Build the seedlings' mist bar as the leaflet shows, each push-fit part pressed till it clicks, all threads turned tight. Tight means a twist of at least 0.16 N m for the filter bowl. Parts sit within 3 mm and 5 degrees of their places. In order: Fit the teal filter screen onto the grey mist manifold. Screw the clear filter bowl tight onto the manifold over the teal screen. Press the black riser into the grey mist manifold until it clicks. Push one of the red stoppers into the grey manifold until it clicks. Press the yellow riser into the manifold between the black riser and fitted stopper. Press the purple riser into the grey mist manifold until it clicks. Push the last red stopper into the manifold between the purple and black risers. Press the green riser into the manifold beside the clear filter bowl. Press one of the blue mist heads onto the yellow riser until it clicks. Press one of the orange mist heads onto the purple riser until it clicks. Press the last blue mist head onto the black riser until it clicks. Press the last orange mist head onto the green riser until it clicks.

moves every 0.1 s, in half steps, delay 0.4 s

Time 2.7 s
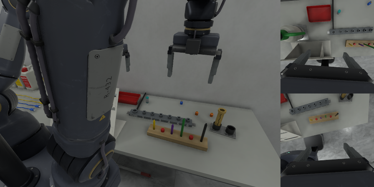C531 R537548349500600500590500457110e491485286 L470569426500600500590500456110e403496387

hold
B507505508
B519514521
B531523534
B537527541
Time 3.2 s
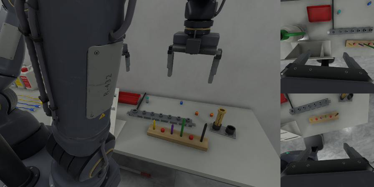C531 R537548349500600500590500457110e491484286 L470569426500600500590500456110e404495386

B535526539
B527520530
B514510516
hold
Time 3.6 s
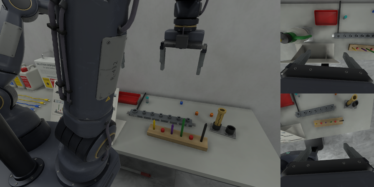C531 R534548363500600500592500462110e491484299 L462569436500600500592500461110e398495394

hold
hold
hold
hold
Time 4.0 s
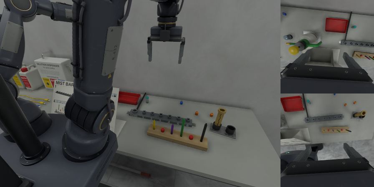C531 R525548390500600499595500470110e489484319 L447569456500600499595500470110e387495406

hold
hold
hold
hold
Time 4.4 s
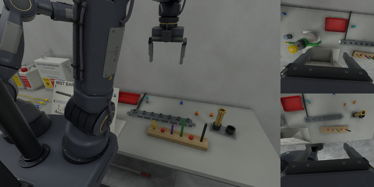C531 R526548388500600500595500470110e489484319 L448569454500600500595500470110e388495406

R494514514502498499460
R491532532504496499460
R489550552506492498460
R486560563506490498460
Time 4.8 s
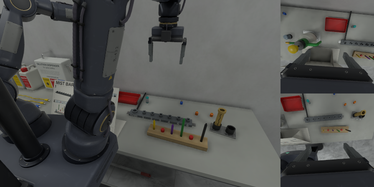C531 R525548388500600500595500470110e489484319 L447569455500600500595500470110e388495406

R483570572508490498460
R483572574510490497468
R483574574510490497500
R484574576508490498500
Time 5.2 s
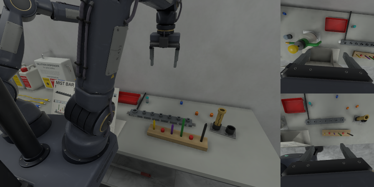C531 R524556396500600503597500474080e491484323 L447569455500600500595500470110e388495406

R485574578508490498500
R484572576510490499500
R483572574510488499500
R483572574510488499500
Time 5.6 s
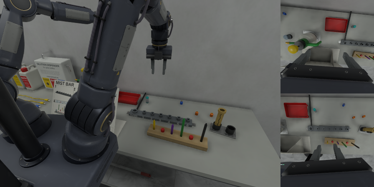C531 R521570410501600507598500480041e496486336 L447569455500600500595500470110e388495406

R482574577510488497500
R485574578510490497500
R484574576508490500500
R484574576508490500500
